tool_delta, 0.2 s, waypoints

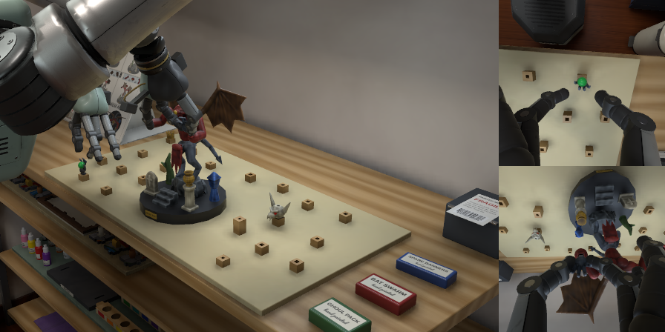R -123 421 1205, 28 89 36, -76 -2 65, 10, tips 0 -16 144, 23 77 145, 0 12 146, -23 78 145. L -372 552 1418, -13 98 -12, -66 0 75, 34, tips 0 27 145, 23 -103 129, 0 -25 146, -23 -102 129. Base. Camera 638, 0 39 92, 100 0 0

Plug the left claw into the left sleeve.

R499500504501500500490t500513494i500500500m500479489r500500500 L500500500500500500500t500499500i500501501m500500500r500500500 B500500500
